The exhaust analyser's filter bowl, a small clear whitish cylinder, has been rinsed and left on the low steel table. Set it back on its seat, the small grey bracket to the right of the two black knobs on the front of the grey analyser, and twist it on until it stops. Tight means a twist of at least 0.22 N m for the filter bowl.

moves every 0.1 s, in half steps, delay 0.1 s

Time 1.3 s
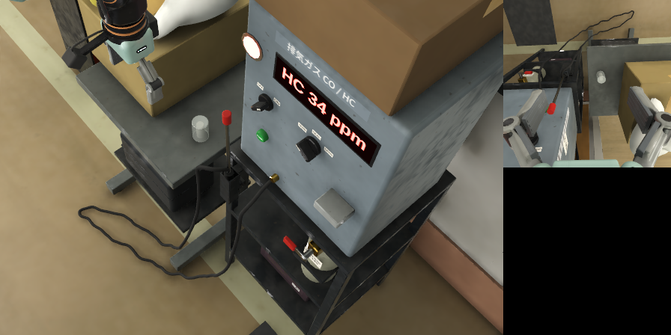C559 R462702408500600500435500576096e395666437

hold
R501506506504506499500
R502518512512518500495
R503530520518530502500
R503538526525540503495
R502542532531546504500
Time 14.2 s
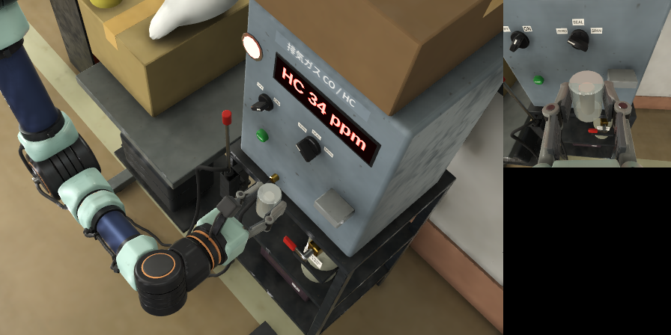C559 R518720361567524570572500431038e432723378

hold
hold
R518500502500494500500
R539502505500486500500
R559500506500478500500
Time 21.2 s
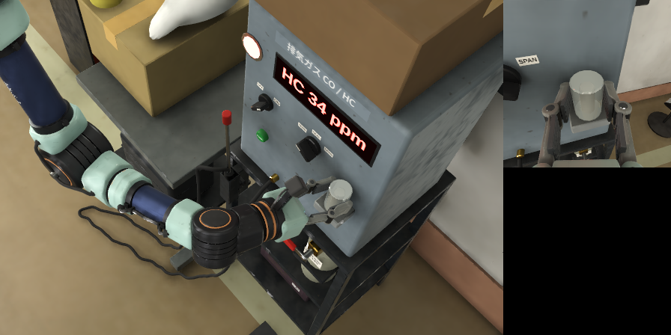C559 R547723366587525542544500410038e435723384

R502502502500534500510
R502502500500522500507
hold
hold
R500500502502496500500
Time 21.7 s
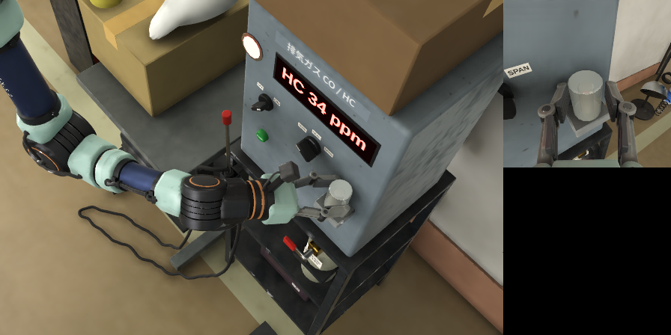C559 R548723366595525520521500402045e428726391

R500502500502484500500
R500500498500470500500
R501498496500462500500
R501498496500462500500
R501500496500462500500
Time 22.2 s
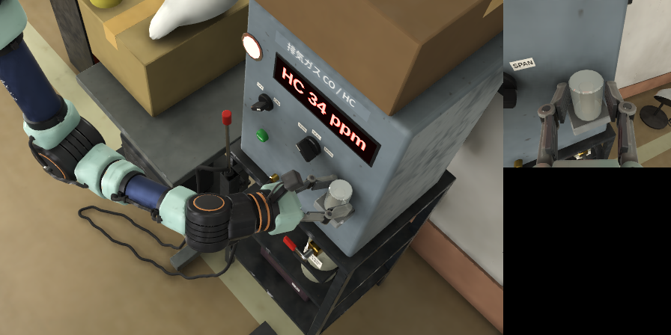C559 R548724366589524538539500408045e433724386

R502500498500462500500
R502498498500460500500
R502498498498460500500
R503500496498462500500
R504500497500462502500
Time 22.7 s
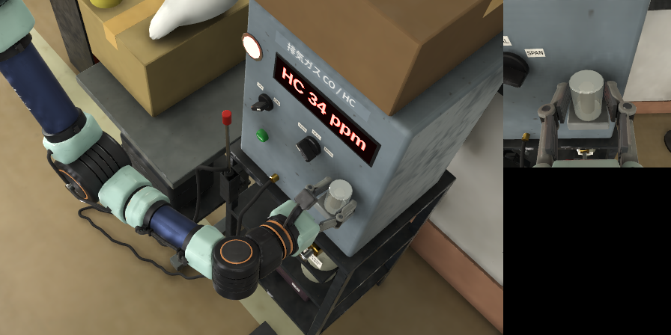C559 R548723365568524569572499430045e450715370

R502500498500460502500
R504500497498462500500
R504500497498462500500
R502498500498464502500
R502498500498478502500
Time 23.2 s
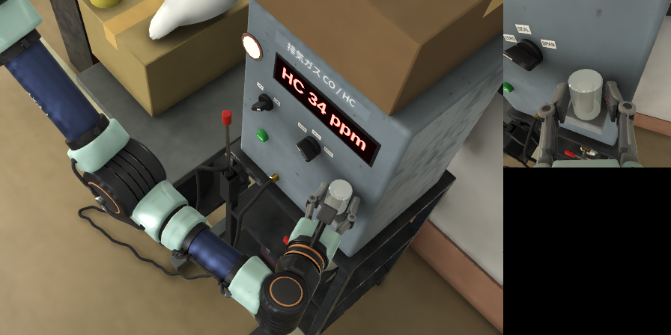C559 R549724364542523588590499457045e464701360

hold
hold
R500500500500500500483
hold
hold
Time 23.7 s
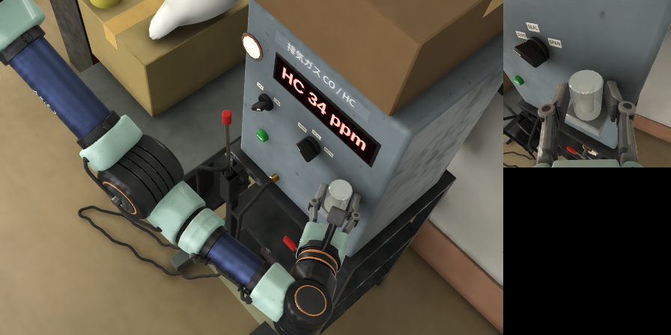C559 R549723364533524591594500466043e470694357

hold
R502502498500504500500
R502502500500518500500
R500502500498532500500
R500502500500538500500
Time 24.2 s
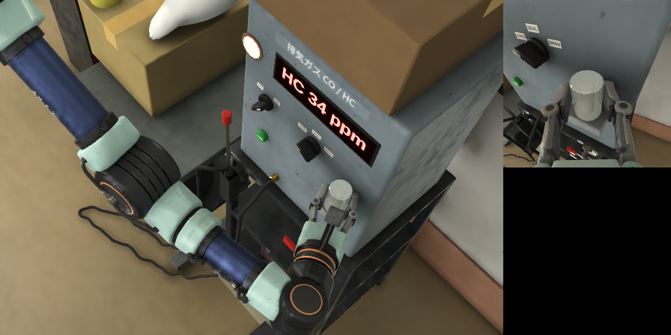C559 R549723365537524590592500462039e467698359

R500502500500538500500
R500502500500538500500
R500502500500538500500
R500502502500538500500
R500502502500540500500
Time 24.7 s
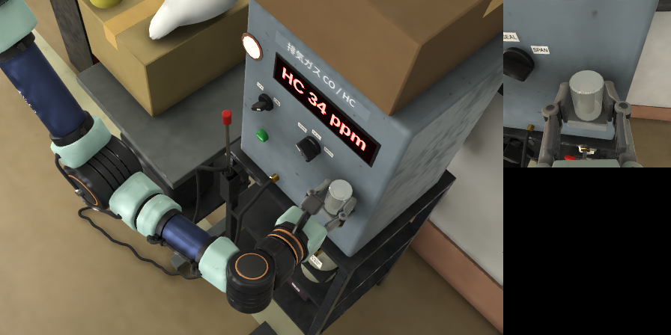C559 R548723365566524571573500432039e450715371

R500502502500540500500
R500502502500536500500
R500502502500538500500
R500502502500538500500
R502504502500538500500
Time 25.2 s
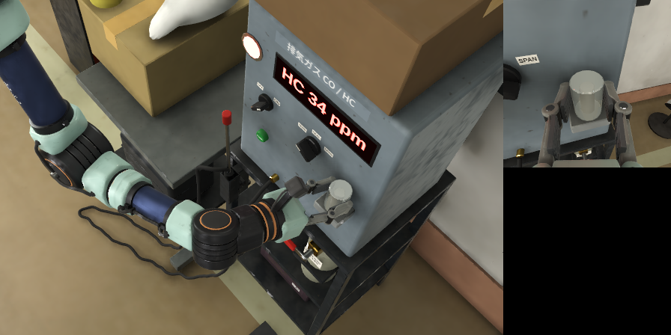C559 R547723366587524543544500410039e435723384

R502502502500534500500
R502502500500522500500
R502502500
hold
hold
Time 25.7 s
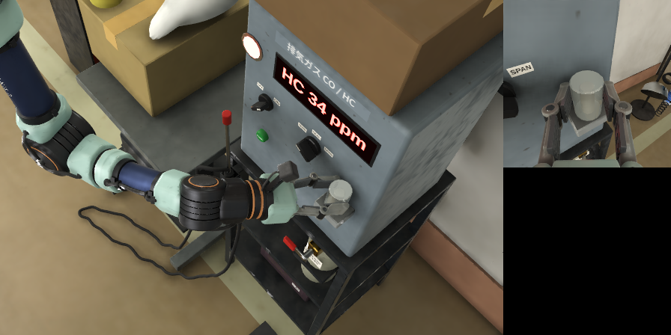C559 R547723366595524521521500402039e427726391

R500500500
hold
hold
hold
R500500500500500500510
R500500500500500500507
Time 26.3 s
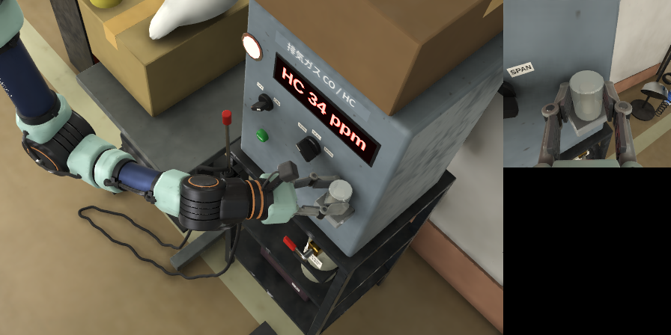C559 R547723366595524521521500402039e427726391

hold
hold
R502500500500494500500
R502502498500480500500
R501502496500468500500
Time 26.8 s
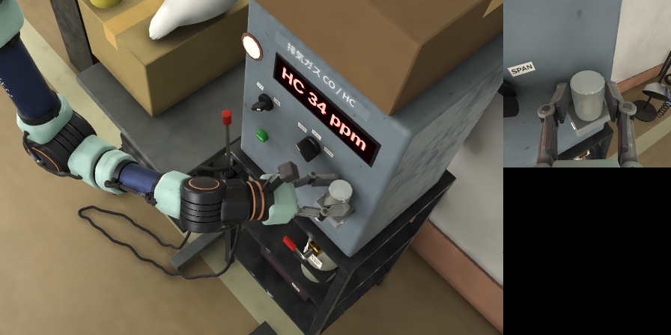C559 R547723366594524524525500403046e428726391

R501500496500462500500
R502500498500462500500
R502498498500462500500
R502498498500460502500
R501500496500460502500
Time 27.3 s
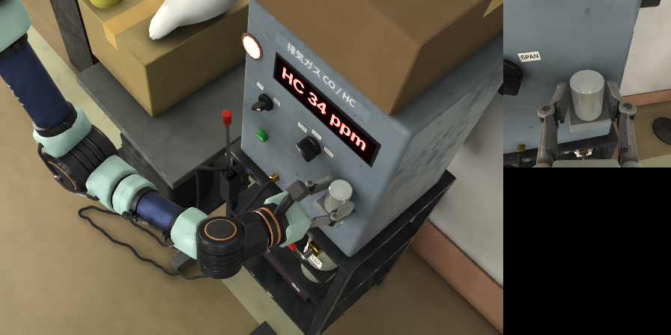C559 R548724366580524555556500417046e439722381

R503500496500462500500
R502500498500462500500
R502500498500460502500
R504498497498462502500
R504498497498462500500
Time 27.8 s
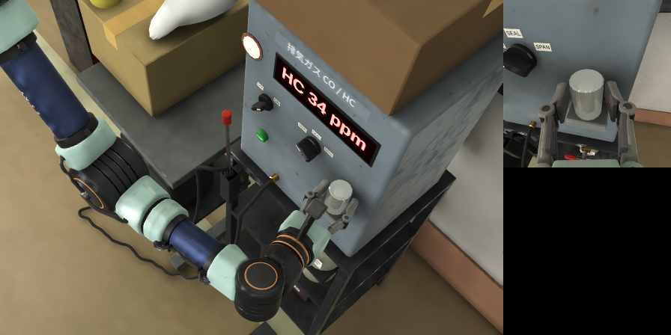C559 R548724365552524582584500446046e458708364

R504500499498462500500
R502500500498468502500
R500498500498482502500
hold
hold
